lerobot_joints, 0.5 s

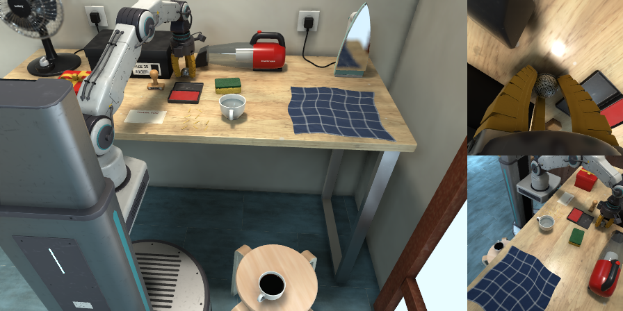R joints 15 53 53 71 -160, 606 -148 896, 5 -1 -100, -57 -82 -2, 42. Torso joints 404. Camera -616 -419 1521, 76 5 -65, 7 -100 0
{"j1.pos": 15.2, "j2.pos": 52.7, "j3.pos": 52.9, "j4.pos": 71.4, "j5.pos": -160.3, "grip.pos": 42, "t1.pos": 404.2}

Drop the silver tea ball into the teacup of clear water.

{"j1.pos": 15.2, "j2.pos": 51.6, "j3.pos": 48.3, "j4.pos": 77.1, "j5.pos": -160.2, "grip.pos": 34, "t1.pos": 404.2}
